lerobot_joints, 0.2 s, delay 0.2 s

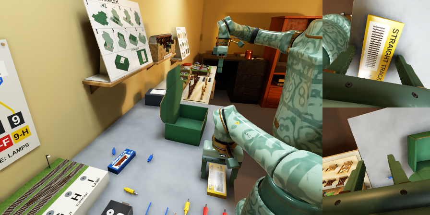R joints 103 61 -82 122 141 -122 104, 403 -263 251, -1 1 -100, 0 100 1, 44. L joints 41 61 -59 125 91 -106 3, 355 274 16, 0 0 -100, 100 5 0, 78. Torso joints 312. Base. Camera 388 749 465, 29 -86 -42, -95 -33 1
{"right_j1.pos": 102.9, "right_j2.pos": 61.3, "right_j3.pos": -82.1, "right_j4.pos": 122.4, "right_j5.pos": 141.1, "right_j6.pos": -122.0, "right_j7.pos": 103.9, "right_grip.pos": 40, "left_j1.pos": 41.0, "left_j2.pos": 60.6, "left_j3.pos": -58.5, "left_j4.pos": 124.7, "left_j5.pos": 91.1, "left_j6.pos": -105.9, "left_j7.pos": 3.4, "left_grip.pos": 71, "t1.pos": 312.3, "forward.pos": 0.0, "left.pos": 0.0, "turn_left.pos": 0.0}

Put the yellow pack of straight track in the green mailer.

{"right_j1.pos": 102.8, "right_j2.pos": 61.3, "right_j3.pos": -82.1, "right_j4.pos": 122.3, "right_j5.pos": 141.1, "right_j6.pos": -122.0, "right_j7.pos": 103.9, "right_grip.pos": 40, "left_j1.pos": 41.1, "left_j2.pos": 60.6, "left_j3.pos": -58.6, "left_j4.pos": 124.6, "left_j5.pos": 91.3, "left_j6.pos": -106.1, "left_j7.pos": 3.4, "left_grip.pos": 40, "t1.pos": 312.3, "forward.pos": 0.0, "left.pos": 0.0, "turn_left.pos": 0.0}
